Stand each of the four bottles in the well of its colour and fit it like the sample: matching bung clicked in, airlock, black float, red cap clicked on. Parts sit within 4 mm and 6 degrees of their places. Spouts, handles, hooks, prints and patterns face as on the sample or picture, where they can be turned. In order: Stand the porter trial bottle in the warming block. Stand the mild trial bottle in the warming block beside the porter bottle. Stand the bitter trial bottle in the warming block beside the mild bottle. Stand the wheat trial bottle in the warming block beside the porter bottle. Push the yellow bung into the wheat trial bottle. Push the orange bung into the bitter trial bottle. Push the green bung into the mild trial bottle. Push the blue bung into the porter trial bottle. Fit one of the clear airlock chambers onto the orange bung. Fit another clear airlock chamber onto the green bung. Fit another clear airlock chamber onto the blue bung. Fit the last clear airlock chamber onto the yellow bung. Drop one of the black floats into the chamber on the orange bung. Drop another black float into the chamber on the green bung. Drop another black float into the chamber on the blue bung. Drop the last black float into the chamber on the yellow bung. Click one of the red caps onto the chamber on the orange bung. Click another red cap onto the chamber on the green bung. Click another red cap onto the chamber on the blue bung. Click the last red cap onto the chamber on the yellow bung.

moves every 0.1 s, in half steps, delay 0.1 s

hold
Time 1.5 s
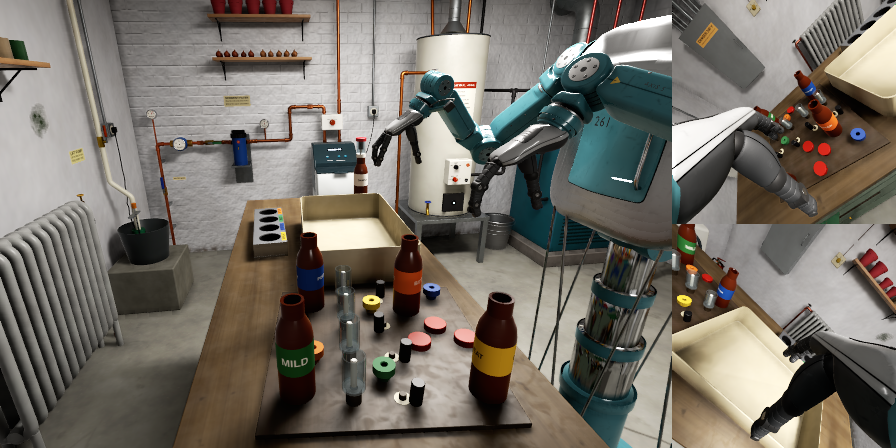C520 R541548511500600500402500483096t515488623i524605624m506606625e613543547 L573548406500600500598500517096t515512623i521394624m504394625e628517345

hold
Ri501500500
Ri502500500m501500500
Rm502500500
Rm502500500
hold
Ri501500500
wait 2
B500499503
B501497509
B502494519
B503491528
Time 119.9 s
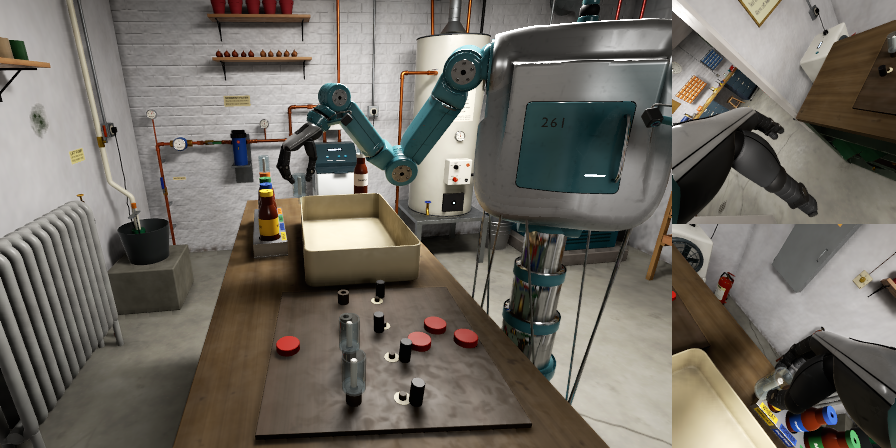C520 R474553491500600499406500466027t515526624i523568625m505568625e545554522 L628548370500600500536500593096t515512623i521394624m504394625e708517386

R447472599503520499500
R446472596502520501500
R444472595502520501500
R443472594502520501500
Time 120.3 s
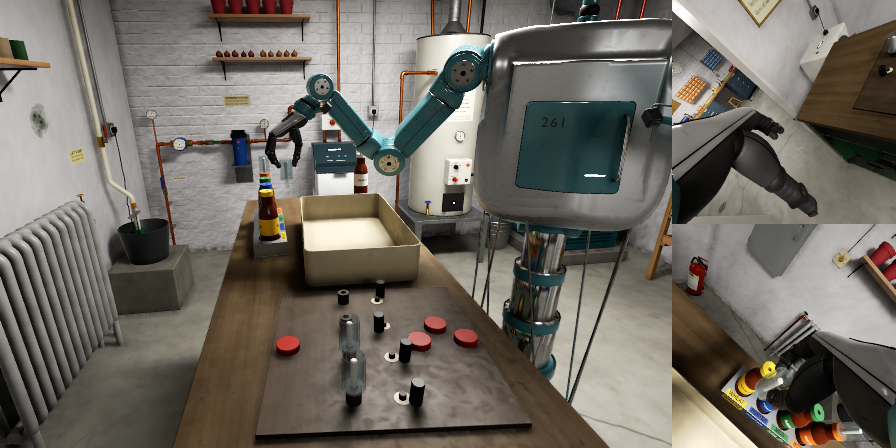C520 R462547512501600500402501480027t515526624i523568625m505568625e538547527 L628548370500600500536500593096t515512623i521394624m504394625e708517386

R442474596502518501500
R442476596501516503500
R442480596502516501500
R444490592502514501500t501523493i499489497m501489496
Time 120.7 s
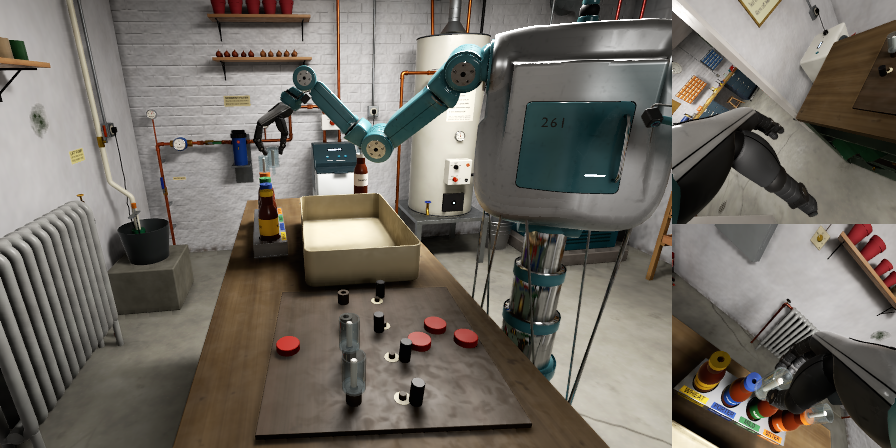C520 R450542532500600499400500492027t515526624i523568625m505568625e531539532 L628548370500600500536500593096t515512623i521394624m504394625e708517386

R449502582502512501500
R466522554502508501500
R484534525
R495528509
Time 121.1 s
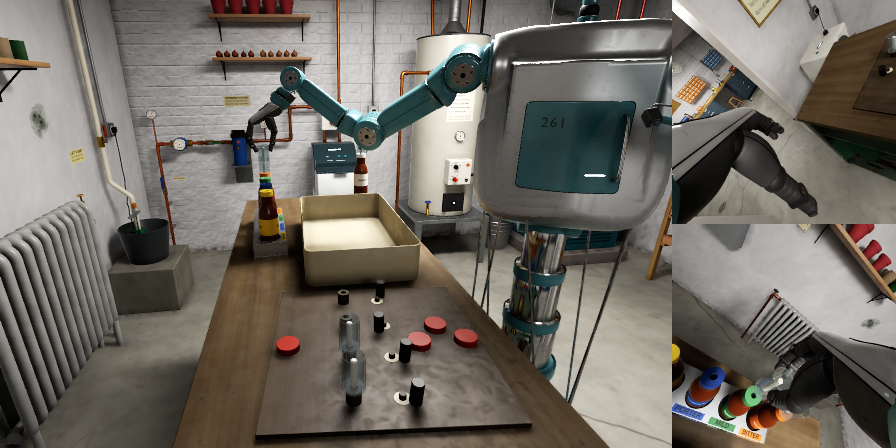C520 R441544546501600499400501500027t514526624i524568625m507568625e525530534 L628548371500600500536500593096t515512623i521394624m504394625e708517386

R499512502
hold
hold
hold
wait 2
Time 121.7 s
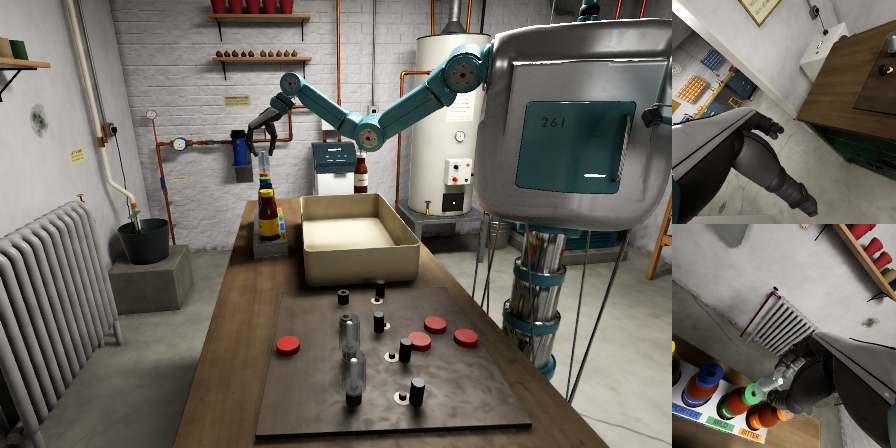C520 R441546546500600500400500500027t514526624i524568625m507568625e526531534 L628548370500600500536500593096t515512623i521394624m504394625e708517386

R498508499
R498516499
R500518500
R500516500
R500518500
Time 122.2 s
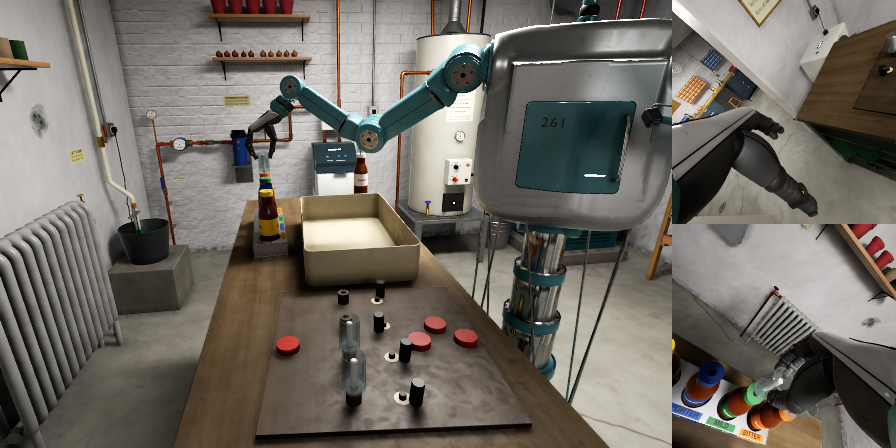C520 R441549546501600500400501500027t514526624i524568625m507568625e526532534 L628548370500600500536500593096t515512623i521394624m504394625e708517386

R500520500
R502526501t503523493
R500530500
R500534500
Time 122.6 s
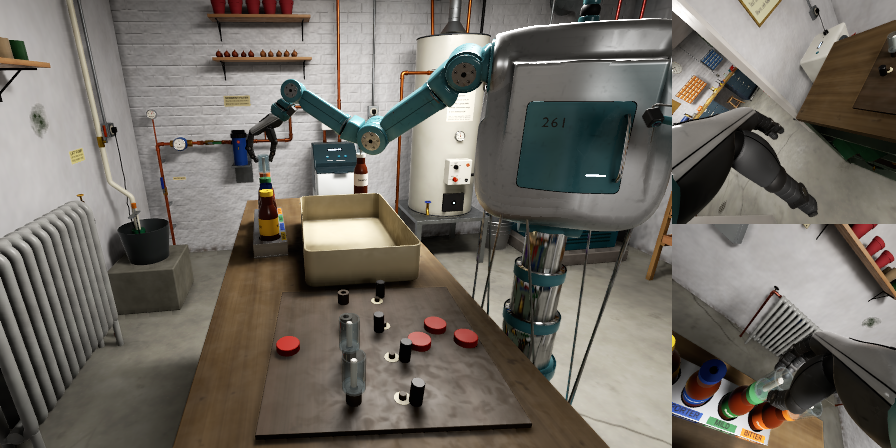C520 R441551546500600500400500500027t514526624i524568625m507568625e527534534 L628548370500600500536500593096t515512623i521394624m504394625e708517386

R500536500
R500536500
R501536503
R501528503
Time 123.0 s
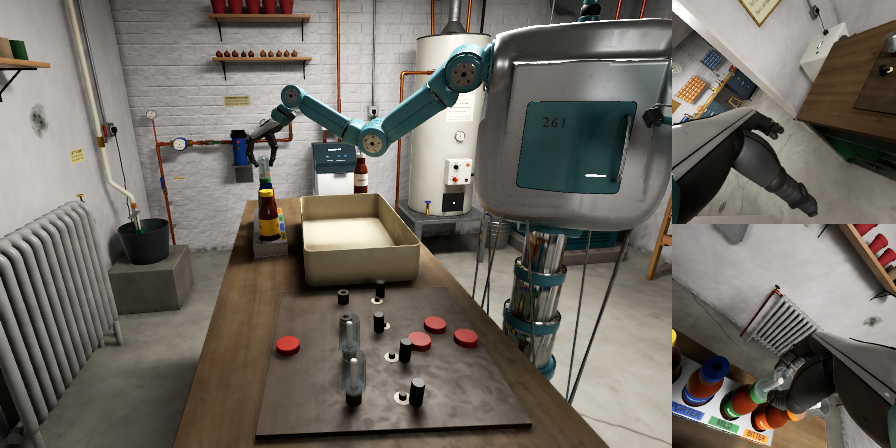C520 R441555546500600500400500500027t514526624i524568625m507568625e528535533 L628548370500600500536500593096t515512623i521394624m504394625e708517386

hold
R500528500
hold
hold
R502512501t502512497i499495499m499495499
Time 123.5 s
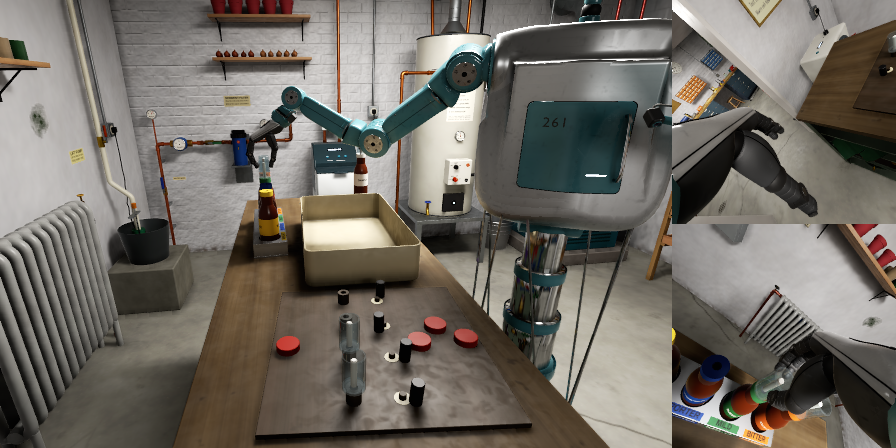C520 R441555546499600500400499500027t514525624i524567625m507567624e528535533 L629548370500600500536500593096t515512623i521394624m504394625e708517386

R502502501t500501500i500500501m500499500
R499500502t500499500i500501500m500501500
R500498500t500499500i500501500m501501500
R502496501t500499500i500502500m500502500
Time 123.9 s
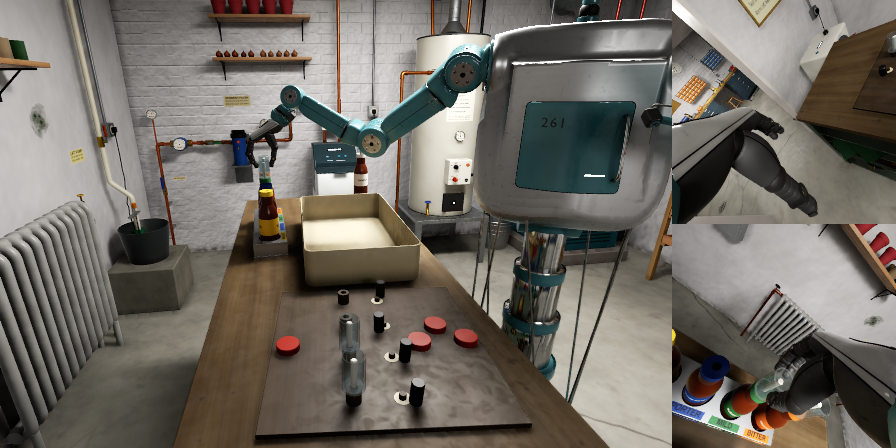C520 R440555546500600500400500500031t514523624i524568625m507569625e528535533 L628548370500600500536500593096t515512623i521394624m504394625e708517386

R500492500t500498500i500503500m500502500
R500474500t501492500i500509500m500509500
R502458492t501493500
R514464462500498500500t501495500m500506500
